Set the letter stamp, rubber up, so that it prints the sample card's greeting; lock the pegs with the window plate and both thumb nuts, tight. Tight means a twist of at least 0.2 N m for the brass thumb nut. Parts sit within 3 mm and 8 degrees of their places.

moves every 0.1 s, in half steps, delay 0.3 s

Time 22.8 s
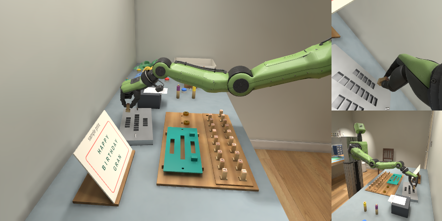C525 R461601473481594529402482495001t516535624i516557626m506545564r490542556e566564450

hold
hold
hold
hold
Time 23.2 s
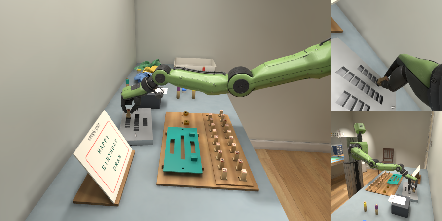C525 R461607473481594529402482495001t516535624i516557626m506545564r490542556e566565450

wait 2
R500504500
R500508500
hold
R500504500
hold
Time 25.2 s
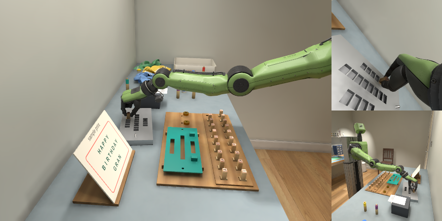C525 R461610473481594529402482495002t516535624i516557626m506545564r490542556e566564449

R500488500t500497500i500504500
R500474500t500495500i499507500m500500502r500499502
R500458500t500497500i499505499m500499505r500499505
R500448500m500499504r500499505
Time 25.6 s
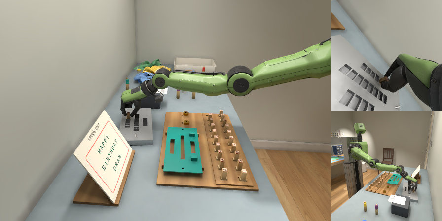C525 R461610473481594528402482495006t516532625i516560626m506545564r490542556e566564449

R500436500m500498505r500499506
R504432505500502500500m500498504r500499505
R526452532497510498500m500499504
R550482563493522492500r500500502
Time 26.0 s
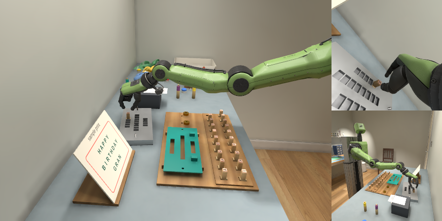C525 R461601473481594529402482495011t515528625i516565625m506544568r490541561e566564450

R564500577492528491500
R565502576492528491500m500501501
R569502568493528492500m500501501
R573498566495528494500m500501501
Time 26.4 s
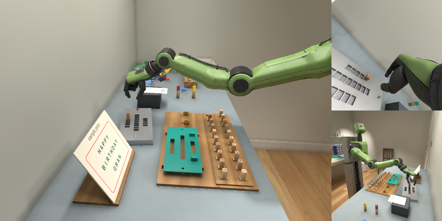C525 R468593482487595527401485506011t515528625i516565625m506542572r490540566e567565453

R575500563496526492500m500501501
R576500559496526492500
R578500553498526493500
R579500548499526494500
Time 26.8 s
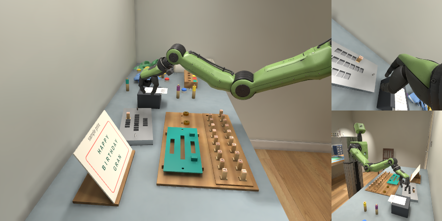C525 R483593496497597525404490526011t515528625i516565625m507543573r490540566e574572462

R580500544499526494500
R579500541499526494500
R579500535501526496500
R578500530504524495500
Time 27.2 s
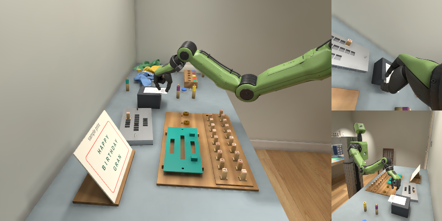C525 R499593506505597523410494544012t515528625i516565625m507543574r490540566e582578470

R580500527504524495500
R580500521504524495500
R579500515505522496500
R577500511505522496500
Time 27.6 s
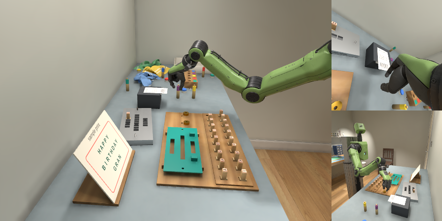C525 R516593513512597523420496559012t515528625i516565625m507543574r490540566e592583478

R577502509507522498500
R576502506507522498500
R576500500508520499500
R570498498508518499500
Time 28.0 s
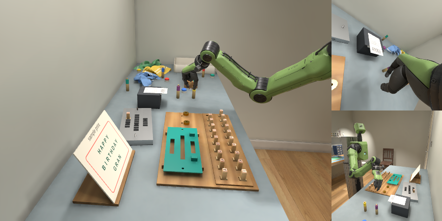C525 R533593516517596524431495572012t515528625i516565625m507543574r490540566e603585485

R545500497
R516500499501504498500
hold
hold
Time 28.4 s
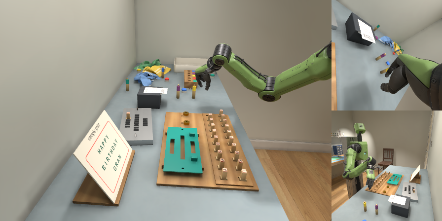C525 R548593516521594527441490580012t515528625i516565625m507543574r490540566e615586491

hold
B497500505
B493500515
R501500498 B488500527
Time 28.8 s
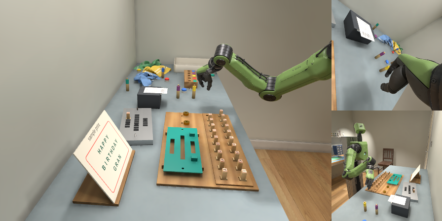C525 R549593516521594527442490581012t515528625i516565625m507543574r490540566e617586492

B483499537
R500498497 B478499546
B474499554
B470498562
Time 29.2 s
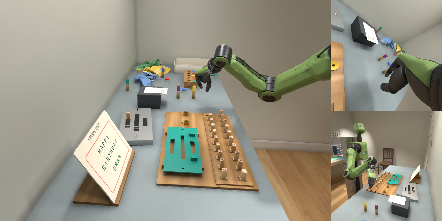C525 R546593510520594528437490577012t515528625i516565625m507543574r490540566e615586490

R501500498 B467498569
B465498574
B464497577
R498500499 B462497582
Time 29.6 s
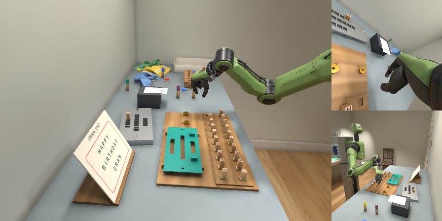C525 R538593490515594531425491566012t515528625i516565625m507543574r490540566e610586482

B461497582
R500498500500500500500 B461497581
B462497579
R500500500 B464497575
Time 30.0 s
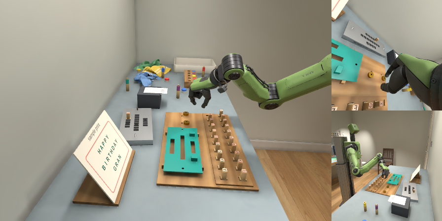C525 R533593460508594533412491546012t515528625i516565625m507543574r490540566e605586469

B467497571
B470498565
B473498556
B476498548
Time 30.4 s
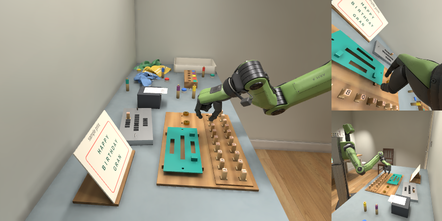C525 R536593430500594534404491525012t515528625i516565625m507543574r490540566e604586456

B481499539
R500500500 B486499528
B491499519
R497502500 B496499510
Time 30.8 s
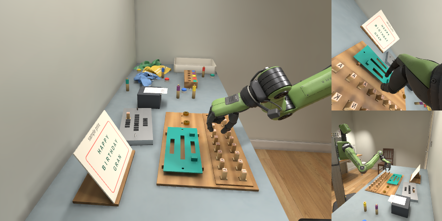C525 R542593410494594534401491509012t515528625i516565625m507543574r490540566e605586446

R499502502
hold
R500500500500500500500
hold
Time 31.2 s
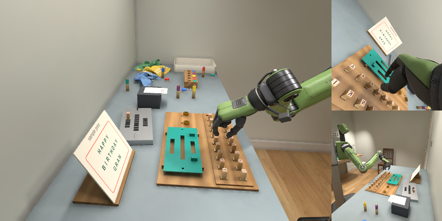C525 R544593406493594533401490505012t515528625i516565625m507543574r490540566e605586443

hold
hold
hold
hold
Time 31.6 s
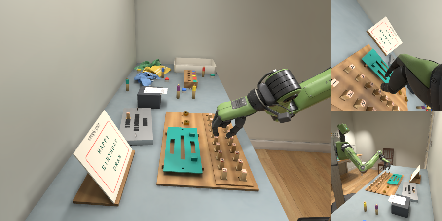C525 R544593406493594534401490505012t515528625i516565625m507543574r490540566e605586443

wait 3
R500524500500502497500t499499500i499501500
R499550502499504494500
R497558500498504493500t500499500
R497552500499502494500
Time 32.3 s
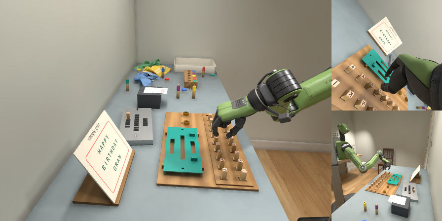C525 R544593405493594533401490505012t515528625i516565625m507543574r490540566e605586443

R499544502498502496500
R500536500
R501530498497500500500
R501524498
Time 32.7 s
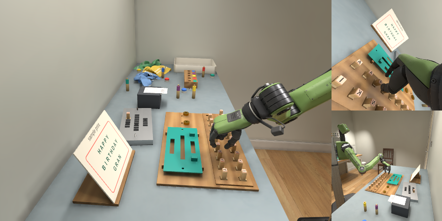C525 R543605406498594533400495507013t515527625i515566625m507544574r490540566e608589443

R500512500
hold
hold
hold
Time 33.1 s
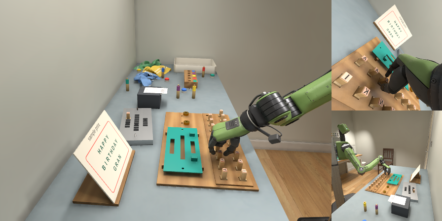C525 R544611406498595531400496507013t515527625i515566625m507544574r490540566e611591444

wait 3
Rt500506500i501496500
hold
Rt500505500i501495500
Rt500505500i500496500
Rt500505500i500496500
Rt500505500i500496500
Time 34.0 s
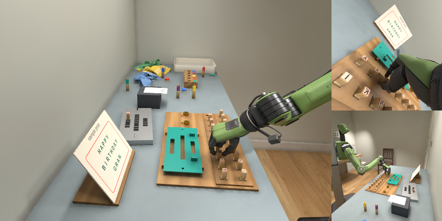C525 R543611406498595531400496507006t515532625i516563625m507544574r490540566e611591444

Rt500503499i500497499
Rt500508497i501492497m500500498r500500498
Rt501513495i502487495m500500497r500500497
Rt501514495i502487495m500500497r500500497
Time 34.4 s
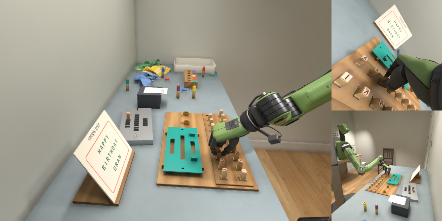C525 R543611406498595531400496507002t515535625i516560626m507544574r490540566e611591444

R500490500500500503500t501515495i502487495m500500497r500500497
R501472498501498506500m500500497r500500497
R503450500501496508500m500500497r500500497
R503430500503496510500t502514495i502487496m500500497r500501497
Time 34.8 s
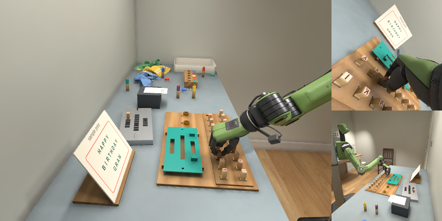C525 R543611406498595531400496507000t515536624i516559625m507544571r490540563e611591444

R503416500503494512500
R501404498503494515500m500500497r500501498
R503398500502494517500
R503398500502494517500m500500497r500501498
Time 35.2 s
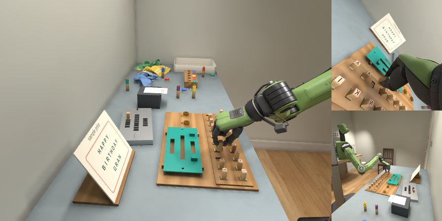C525 R544599406491594532401489505000t515536624i516559625m507544567r490541559e609589446

R487422490500490510500
R458462470498488499500
R437492454497484490500m500501499r500501499
R433502446499482489500
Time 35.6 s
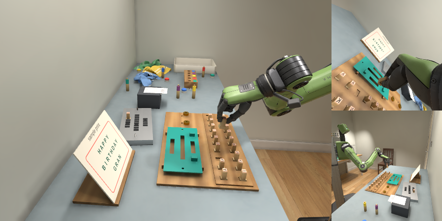C525 R543578405478592532403477499000t515536624i516559625m507544564r490542556e603582446

R438500442497480490500
R442498438496480492500
R446500433496478495500
R449502425496476495500
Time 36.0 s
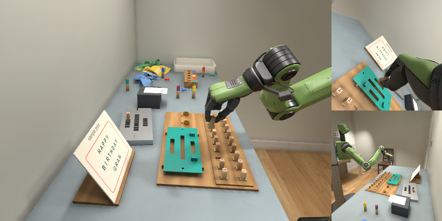C525 R531576396481594529402484488001t515536624i516559625m507545563r490543555e599580433

R455502420498474496500
R461500417498474496500
R467500412498472499500
R472500405498472499500
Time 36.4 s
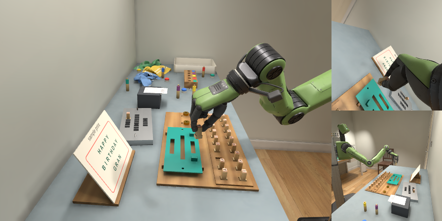C525 R520576381482595524404489473001t515536624i516559625m507545563r490543555e596576418

R477502402500470500500
R484500399500470503500
R492500395499470504500
R499500390501468506500
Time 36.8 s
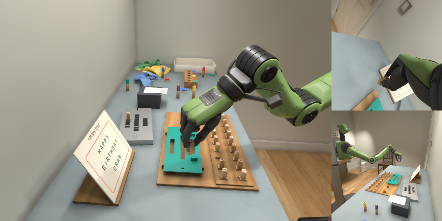C525 R513576363480596520411491455001t515536624i516559625m507545563r490543555e595569404

R506502388502468507500
R513502389502468507500
R513500411502474507500
R508500453
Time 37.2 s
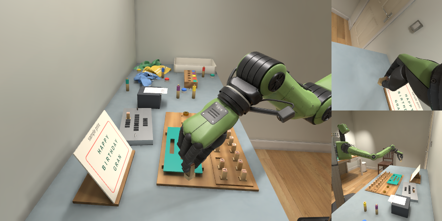C525 R511576341474595515424489436001t515536624i516559625m507545563r490543555e596560391

hold
hold
hold
hold
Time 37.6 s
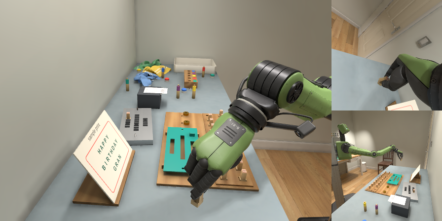C525 R513576327468594512435488425001t515536624i516559625m507545563r490543555e598553382

R501500498500500500500
R501500498
hold
hold
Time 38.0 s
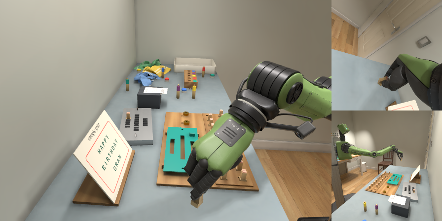C525 R513576327468594512435488425001t515536624i516559625m507545563r490543555e598553382

hold
B502500497
B506500489
B511500479
B517500469
R497502500 B522499461
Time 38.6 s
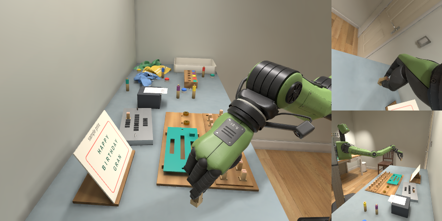C525 R512576328468594512434488426001t515536624i516559625m507545563r490543555e598553382

B527499453
B531499446
R497502500 B535499440
R499500502 B537499432
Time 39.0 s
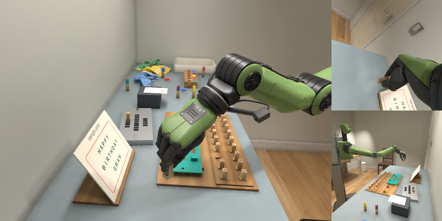C525 R498576348470594516425488435001t515536624i516559625m507545563r490543555e591553390

B538498428
R500500503 B539498424
B539498424
B537499427
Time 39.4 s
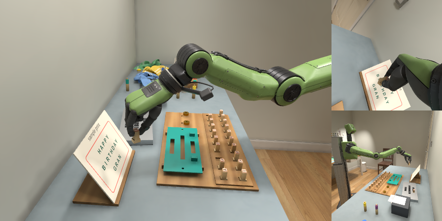C525 R478576382474594522414488451001t515536624i516559625m507545563r490543555e579553404

B536499429
B533499433
B529499440
Rt502513496i503486495 B525499449
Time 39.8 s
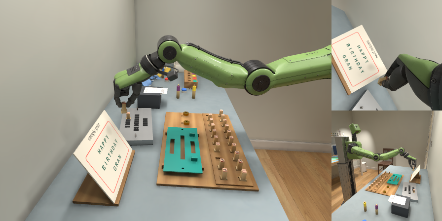C525 R465576425480594527405488471001t515536624i516559625m507545563r490543555e568553423

R502498497 B520500458
B515500469
B509500479
R501498498
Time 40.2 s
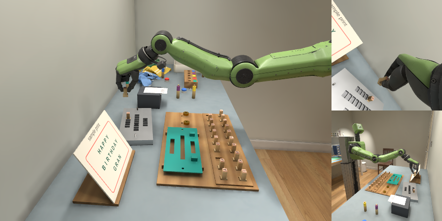C525 R462576458485594530402488488001t515536624i517559625m507545563r490543555e563553440

hold
hold
hold
hold
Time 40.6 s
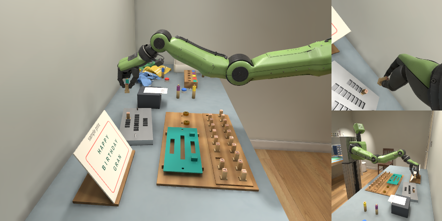C525 R462576466486594530401488492001t515536624i517559625m507545563r490543555e562553446

hold
hold
hold
hold
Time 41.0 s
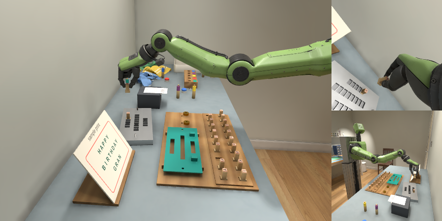C525 R463576467486594531401488492001t515536624i517559625m507545563r490543555e562553446

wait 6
Rt503513496i501486495
hold
hold
R500532503500502503500
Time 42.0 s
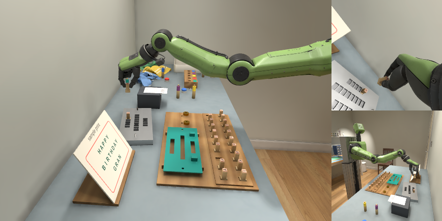C525 R463576467486594531401488492001t515536624i517559625m507545563r490543555e562553446

R499564504501502506500
R498584506500502507500
R496582505500504507500
R499576504498502506500
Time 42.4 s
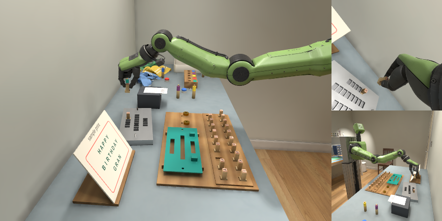C525 R463578467485594531401487493001t517536625i516558625m507545563r490543555e563554446

R499566502498502506500
R500556500
R500548500
R500536500t501514495i502487495
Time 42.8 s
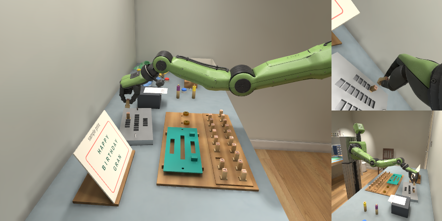C525 R462595468482593531402482495001t517536625i516558625m507545563r490543555e566563446

R501528498
R501514498
hold
R500500500
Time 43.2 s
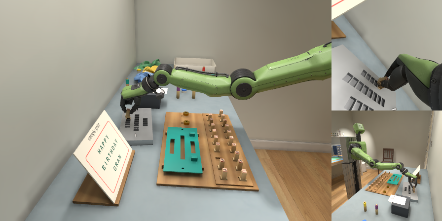C525 R462605468480593530402481496001t517536625i516558625m507545563r490543555e567566446

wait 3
Rt500514495
hold
hold
R496500502499500494500
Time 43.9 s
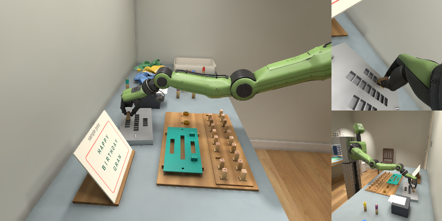C525 R462607468480593530402481495001t517536624i516558625m507545563r490543555e568567446

R494502501499498489500
R496502499500498490500
R500504500
R503504500
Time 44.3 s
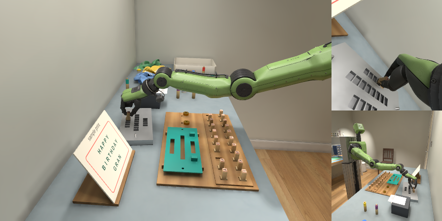C525 R462607468482594530402482496001t516536624i516558625m507545563r490543555e567565446

R503502500
R503504500
R500508500
R498510499498500499500
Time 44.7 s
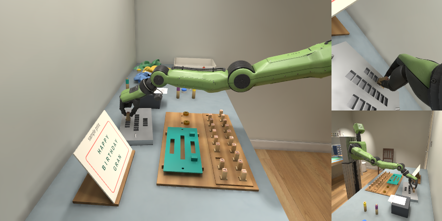C525 R462608468486594529401487494001t516536624i516558625m507545563r490543555e564559446

R496510499
R498506499
hold
hold
